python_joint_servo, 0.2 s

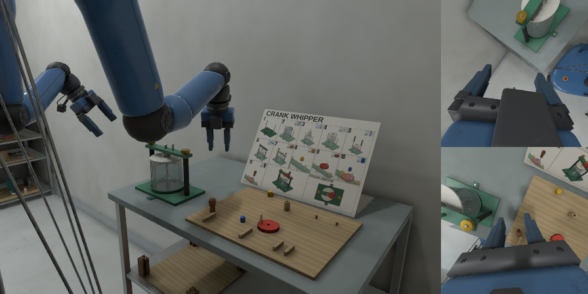R joints -14 13 96 4 -97 164, 539 -83 189, 19 12 -98, 53 -85 0, 40. L joints 42 -12 125 34 -99 -99, 393 327 226, 50 -30 -81, -83 -44 -35, 94. Torso joints 837. Base. Camera -196 -710 453, 74 62 -27, 65 -76 0
right.servo_j([-0.252, 0.231, 1.679, 0.065, -1.697, 2.854])
right.gripper.move(0.040)
left.servo_j([0.725, -0.204, 2.173, 0.597, -1.726, -1.735])
left.gripper.move(0.094)
torso.move(0.837)
base.move(0.000, 0.000, 0.000)

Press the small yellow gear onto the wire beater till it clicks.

right.servo_j([-0.149, 0.206, 1.626, 0.089, -1.538, 2.850])
